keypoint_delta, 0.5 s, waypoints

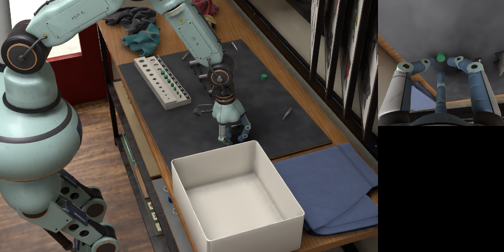R 97 1102 1328, 14 99 0, 53 -7 85, 30, tips 0 -23 147, 20 12 147, -20 12 147. Base. Camera 1151, -2 62 78, 100 3 0

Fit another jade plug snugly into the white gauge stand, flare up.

R500517500497501497502500505t500499500i499500500m500500500 B500500500
